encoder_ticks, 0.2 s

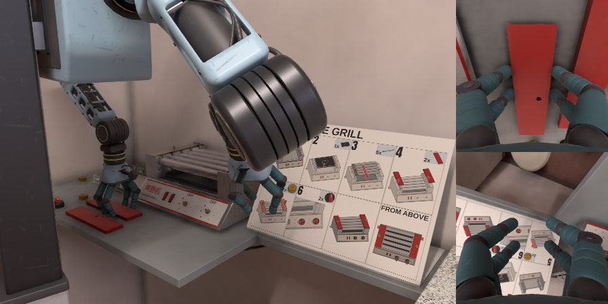R joints -3 57 -50 137 9 -68 -55, 322 -158 142, 44 14 -89, -53 84 -13, 36, tips 19 -26 131, 19 26 131, -19 26 131, -19 -26 131. L joints 10 75 -81 120 25 -49 85, 177 298 15, 0 0 -100, -97 -26 0, 50, tips 18 32 131, 19 -34 131, -19 -34 131, -19 34 131. Torso joints 903. Base. Camera -187 -763 445, 56 79 -24, 82 -58 -1
2014,2695,1479,3603,2146,1275,1420,36,19,-26,131,19,26,131,-19,26,131,-19,-26,131,2162,2898,1130,3413,2336,1491,3016,50,18,32,131,19,-34,131,-19,-34,131,-19,34,131,903,0,0,2048

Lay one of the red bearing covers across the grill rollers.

2014,2695,1479,3603,2146,1275,1420,36,19,-26,131,19,26,131,-19,26,131,-19,-26,131,2162,2897,1130,3410,2336,1492,3016,35,18,31,131,19,-30,131,-19,-30,131,-19,28,131,903,0,0,2048
